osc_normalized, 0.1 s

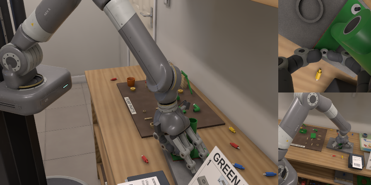R 656 -27 50, 16 6 -98, 89 -44 12, 9, tips 0 -17 157, 30 101 173, 0 15 160, -30 101 174. Camera 818 -793 675, -31 83 -46, 94 35 0

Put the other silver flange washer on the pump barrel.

[0.003, -0.004, -0.002, 0.000, 0.000, 0.000, 1.00, 0.000, 0.000, 0.000, 0.000, 0.000, 0.000, 0.000, 0.000, 0.000, 0.000, 0.000, 0.000]
